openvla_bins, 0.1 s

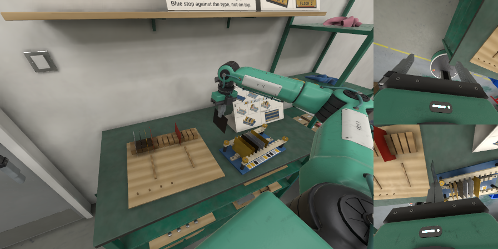R 168 -50 710, 0 78 62, 91 -25 32, 0. L -508 167 369, 0 78 62, 85 -33 41, 110. Base. Head -32 38. Camera 624, 0 -78 -62

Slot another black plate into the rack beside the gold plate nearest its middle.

146 129 127 128 127 127 0 128 128 128 128 128 128 255 128 128 128 128 128
